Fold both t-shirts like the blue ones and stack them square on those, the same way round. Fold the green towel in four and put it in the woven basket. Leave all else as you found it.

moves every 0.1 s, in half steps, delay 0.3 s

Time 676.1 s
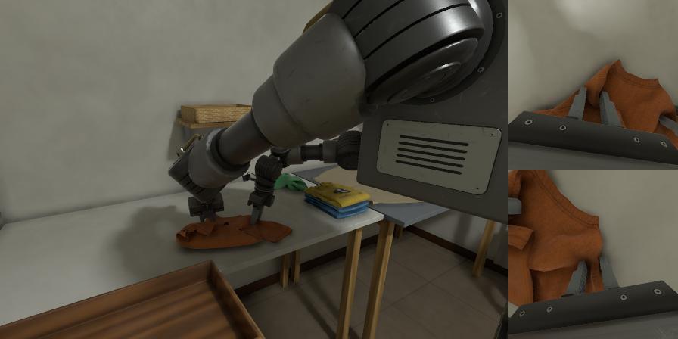C517 R500618468480598510546501589025e577547456 L458617460496592539596493527025e474539373

R497506492 L494502501
R497506494500500498494 L494502499500500500495
R497506494 L494502499
R500506496500500500497 L494502499500500500497
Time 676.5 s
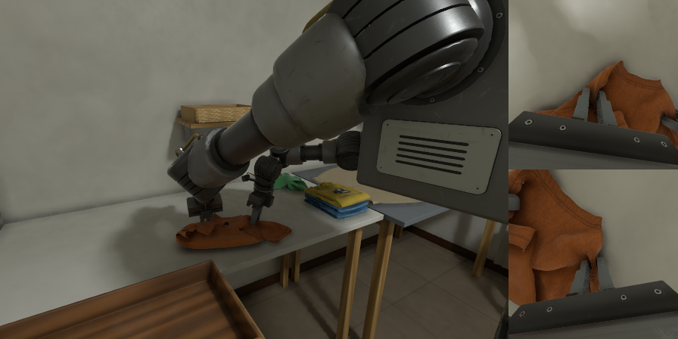C517 R500618467480597510546501589016e577548455 L457617459496592539596493527015e473538373

R499506494 L494502501
R499506494 L494502501500500500495
R497508494 L494502499
R497508494 L494502499
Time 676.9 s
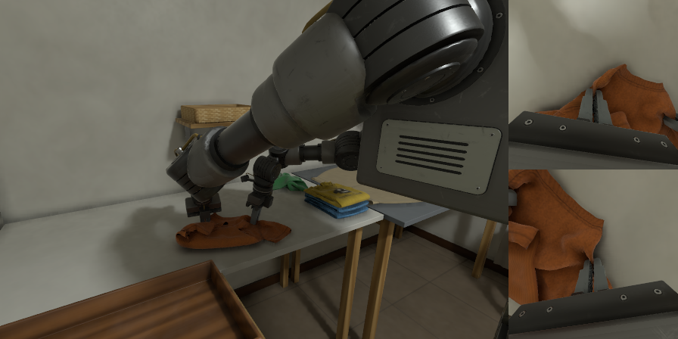C517 R499618466480597510546501589005e577548455 L456617459496592539596493527005e473538373

hold
hold
hold
hold
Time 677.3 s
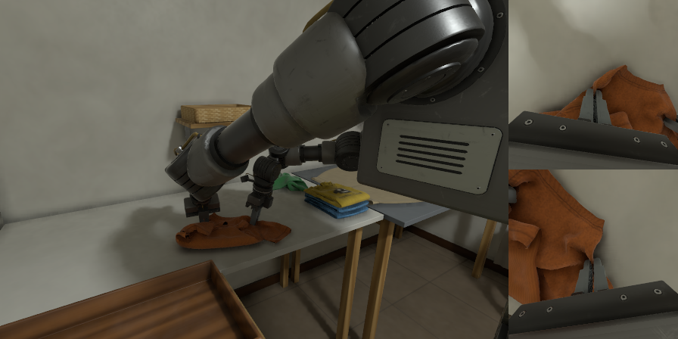C517 R499618465480597510546501589005e576548454 L455617459496592540596493527003e473538373

R502496498 L498488498
R504482500 L498472496
R504466502 L499456494500502500500
R506452501502500500500 L503448492500506504500
R508448501506494499500 L505450492501514510500
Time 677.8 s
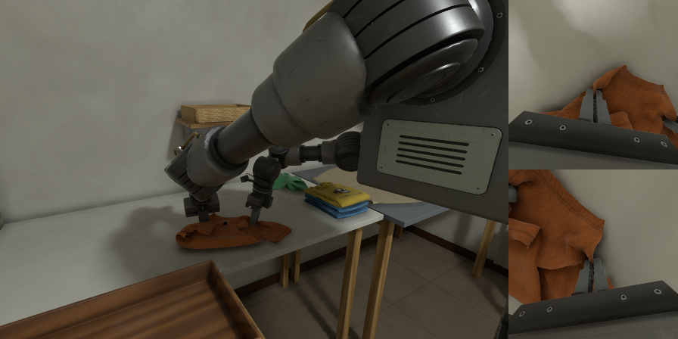C517 R499617465480597510546501589005e576548454 L455615459496592539596493527003e471538371

R508452501512488499500 L505460494501520512500
R508462501512486499500 L503470494499520512500
R500464500512486501500e498472528 L504476496499516512500
R502468500510488501500e497436558 L504480496501516512500
